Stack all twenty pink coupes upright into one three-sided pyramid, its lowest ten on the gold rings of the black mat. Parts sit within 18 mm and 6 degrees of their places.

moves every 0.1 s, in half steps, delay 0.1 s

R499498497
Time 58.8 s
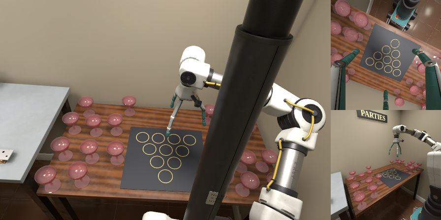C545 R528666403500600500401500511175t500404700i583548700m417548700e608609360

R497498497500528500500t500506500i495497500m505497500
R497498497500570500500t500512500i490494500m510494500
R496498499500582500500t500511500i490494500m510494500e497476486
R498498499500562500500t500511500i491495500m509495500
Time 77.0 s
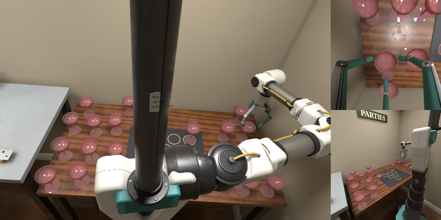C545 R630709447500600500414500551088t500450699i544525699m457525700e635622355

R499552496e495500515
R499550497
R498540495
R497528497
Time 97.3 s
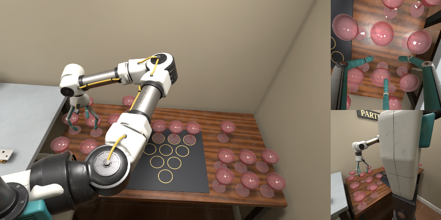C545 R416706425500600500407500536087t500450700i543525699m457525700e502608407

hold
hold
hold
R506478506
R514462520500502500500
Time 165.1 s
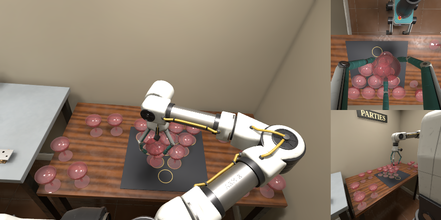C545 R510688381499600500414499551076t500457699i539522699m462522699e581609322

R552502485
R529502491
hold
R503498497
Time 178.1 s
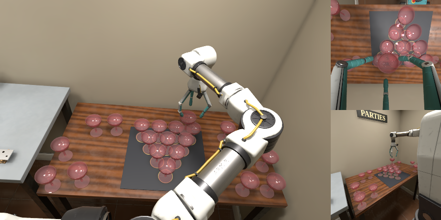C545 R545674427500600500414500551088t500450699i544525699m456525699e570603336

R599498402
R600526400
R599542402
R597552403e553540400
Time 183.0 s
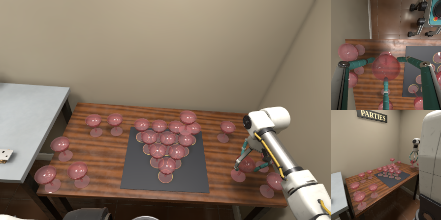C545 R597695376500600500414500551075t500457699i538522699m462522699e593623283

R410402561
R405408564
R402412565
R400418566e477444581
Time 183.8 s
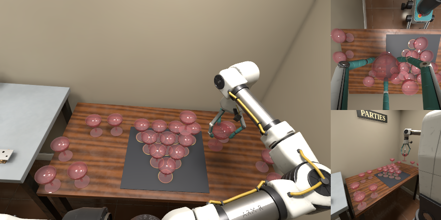C545 R566669398500600500414500551075t500457699i538522699m462522699e586609309

R390448575
R387456578
R384464579m504496500
R382472581
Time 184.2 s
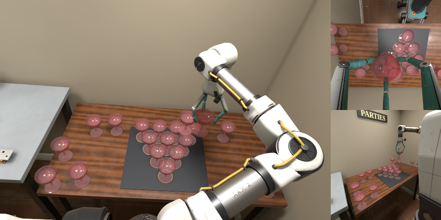C545 R546661412500600500414500551075t500457699i538522699m462522700e578601324

R382482581e426468593
R382490579
R386496576
R400502566
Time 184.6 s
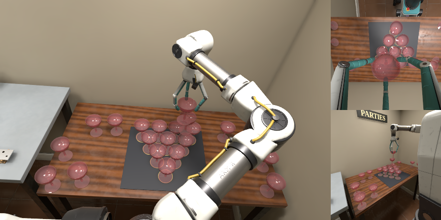C545 R530660424500600499414501551075t500457699i538522699m462522700e565596339

R419506554
R443504535
R465502519
R482500508
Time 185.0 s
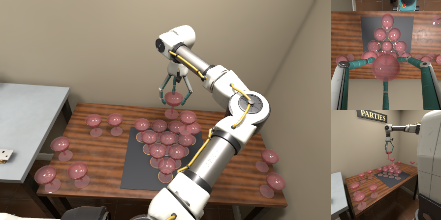C545 R519661431500600500414500551075t500457699i538522699m462522700e557596347

R490498503
Rm505498499
hold
hold
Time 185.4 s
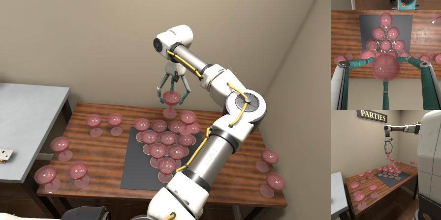C545 R518661432500600500414500551075t500457699i538522699m462522699e556596348

R497518497
R497542497e506518502
R499580497e509532503
R499604497e512542502
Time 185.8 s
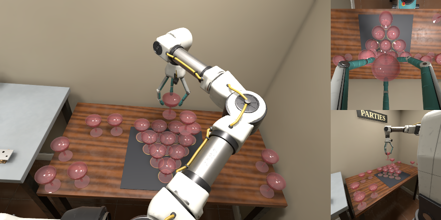C545 R518667432500600500414500551075t500457699i538522699m462522699e557598348

R499616497e511548504
R497612497
R497590497
R497568497
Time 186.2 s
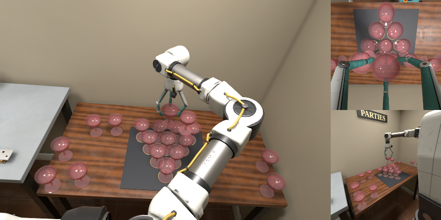C545 R518685432500600500414500551075t500457699i538522699m462522699e558605349

R498542495
R499524497
R499510497
hold
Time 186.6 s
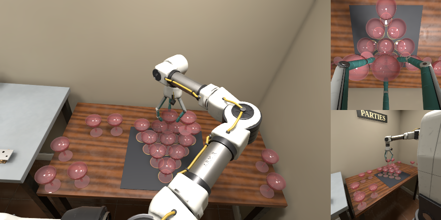C545 R518692432500600500414500551075t500457699i538522699m462522699e558608349

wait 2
R497498497t500503500i496497500m503497500
Rt500501500i499499500m501499500
Rt500499500i501500500m500501500
Rt500499500i501501500m499501500
R499492497t500498500i502501500m498501500
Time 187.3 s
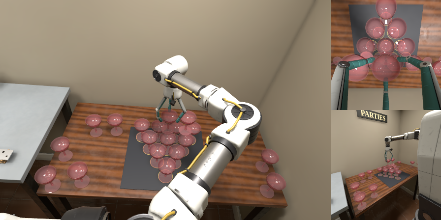C545 R518692432500600500414500551077t500456699i539522699m461523700e559608349

R499482497t500497500i502501500m497501500
R499468497t500495500i504503500m496502500
R497450497t500496500
R488424491e495466496
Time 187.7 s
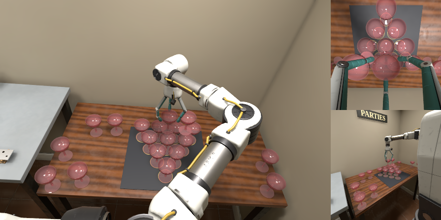C545 R518689432500600500414500551085t500451699i543524699m458524700e559607349

R474402484
R443412464
R413442445
R393480430
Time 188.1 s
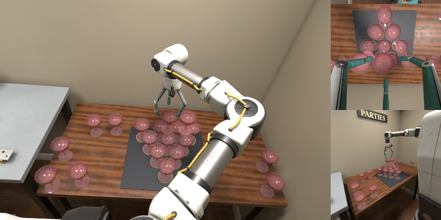C545 R511675428500600500414500551087t500450699i544525699m457525700e558601348

R384506426e489490507
R381524423e485496512
R381534423e482498515
R381542423e475502521
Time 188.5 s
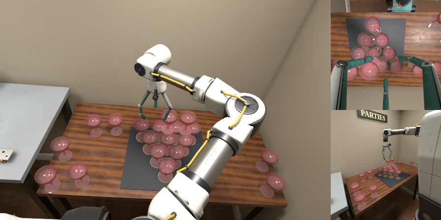C545 R495677417501600501414500551087t500450699i544525699m457525700e556599349

R385544424
R383546424
R384546426
R384548426e451508536
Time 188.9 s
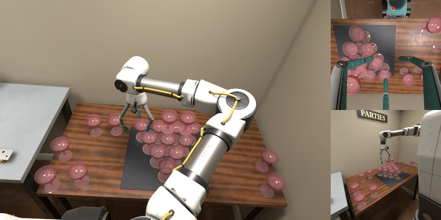C545 R475685404501600500414500551087t500450699i544525699m457525700e550600354

R384548426
R385548424
R385548424
R385548424
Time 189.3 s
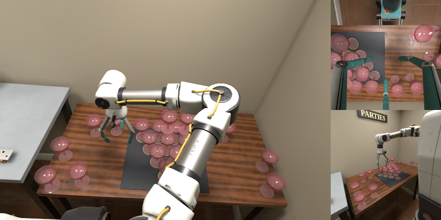C545 R456693392501600500414500551087t500450699i544525699m457525700e539601360

R385548424e419522541
R384546426e414520539
R384546426e406518536
R386544427
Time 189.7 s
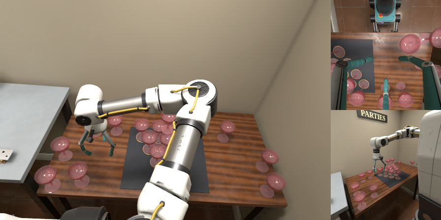C545 R440700382501600500414500551087t500450699i544525699m457525700e525604367

R393540432
R411532440
R432524454
R456514469
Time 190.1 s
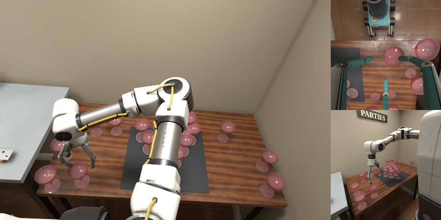C545 R424707372501600500414500551087t500450699i544525699m457525700e510608371

R473508482
hold
R493500495
hold
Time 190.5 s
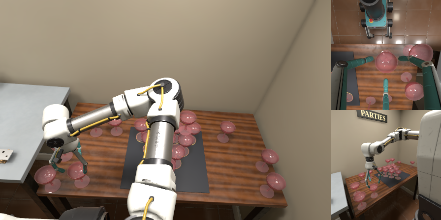C545 R420709369500600500414500551087t500450699i544525699m457525700e507609372

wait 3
R498500499
hold
hold
R500520500
R500542500
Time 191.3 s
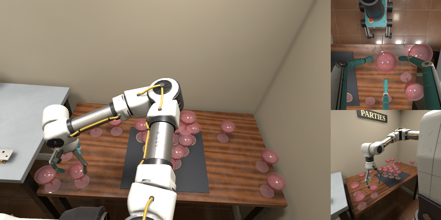C545 R420710369500600500414500551087t500450699i544525699m457525700e507609372

R501554498
R499552497e494532504
R499542497e497524503
R498528499e499516502
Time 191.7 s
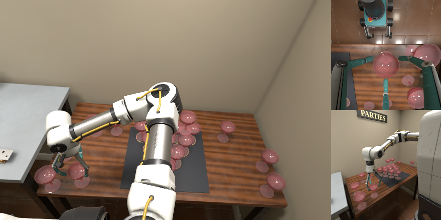C545 R420718369500600500414500551087t500450699i544525699m457525700e506614372

R498516499e502508501
hold
hold
hold
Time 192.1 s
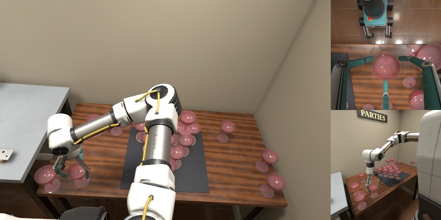C545 R420720369500600500414500551087t500450699i544525699m457525700e506615373

hold
Rt500505500i496497500m504498500
hold
R499498497t500505500i496498500m504497500
Rt500504500i496498500m504498500
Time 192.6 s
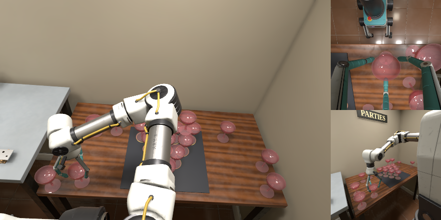C545 R420720369500600500414500551077t500456699i540523699m461522700e506615373

Rt500504499i494497499m506497499
Rt500504499m505497499
R502488501t500504500i494496500m505497500
R508466507t500504500m505497500
R524442521
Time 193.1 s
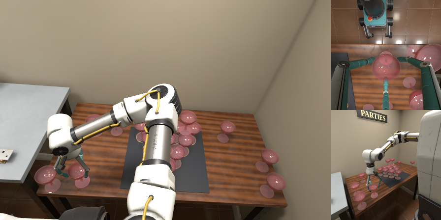C545 R420719370500600500414500551074t500457699i538522700m463521700e507614372

R548420538m505497499
R568410554
R579406565
R586408569e586452469
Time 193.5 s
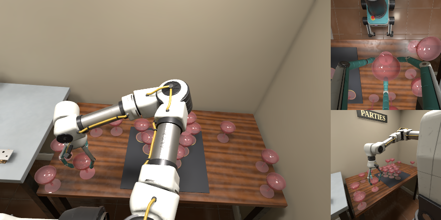C545 R430706378500600500414500551074t500457699i538522700m463521699e518607370

R589412572e582454466
R593416574e579462465
R594418576e572468464
R594422576e568476465
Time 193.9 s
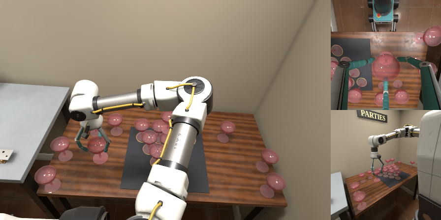C545 R444692390500600500414500551074t500457699i538522700m463521699e531600364

R595424579e561480467
R595426579e554482468
R597428579e547482470
R599430578e542486473
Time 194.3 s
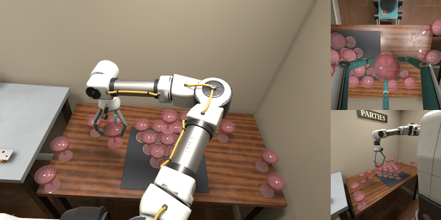C545 R462679405500600500414500551074t500457699i538522700m463521699e540597359

R599430580e534488476
R599432580e528492480
R601436581e520494486
R599438580e512494491
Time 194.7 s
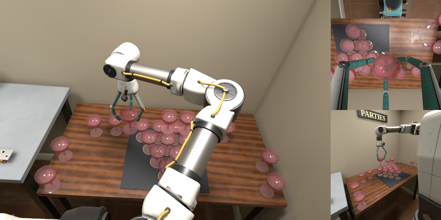C545 R476670416500600500414500551074t500457699i538522700m463521699e545595355

R597444579e506498496
R587454572e500500500
R573466558e497500501
R552478540
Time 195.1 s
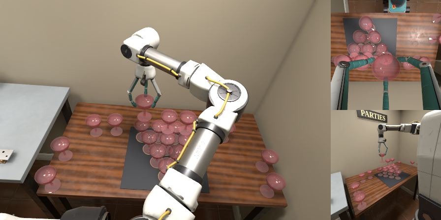C545 R491663429499600500414500551074t500457699i538522700m463521699e546594355

R530486523
R513492511
R503496503
hold
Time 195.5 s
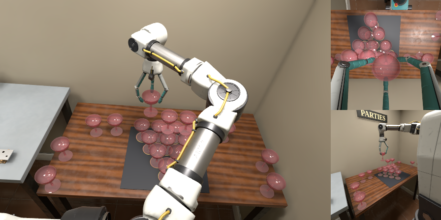C545 R495661432500600500414500551074t500457699i538522700m463521699e545594355

hold
hold
R499518497
R499544497
R499580497
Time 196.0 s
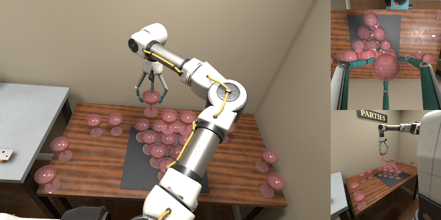C545 R495664432500600500414500551074t500457699i538522700m463521699e546596355

R497604497e512550509
R497614497e509552510
R497608497e508548507
R497590497e504540508
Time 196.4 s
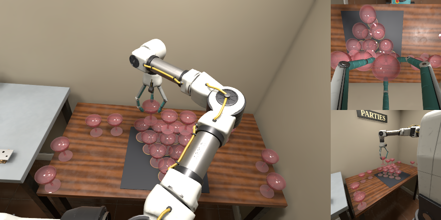C545 R495682432500600500414500551074t500457699i538522700m463521699e547603356

R497568497
R499542497
R497524497
hold
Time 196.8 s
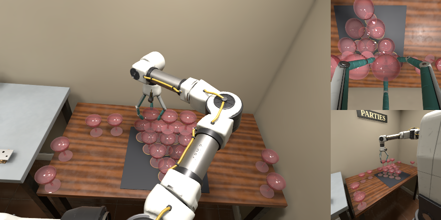C545 R495691432500600500414500551074t500457699i538522700m463521699e548607357

R497502497
hold
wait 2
R499498497t500503500i496497499m503498500
Rt500501500i499499500m501499500
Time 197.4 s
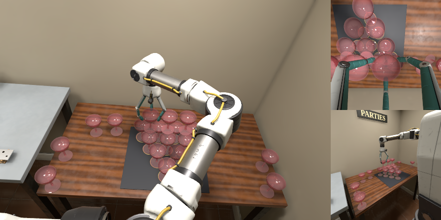C545 R495692432500600500414500551074t500457699i538522700m463521699e548607357

R499500497t500499500i501500500m499500500
R499498497t500499500i501501500m499501500
R497492497t500498500i502501500m498501500
R497482497t500497500i502502500m498501500
R497466497t500494500i505503500m495503500
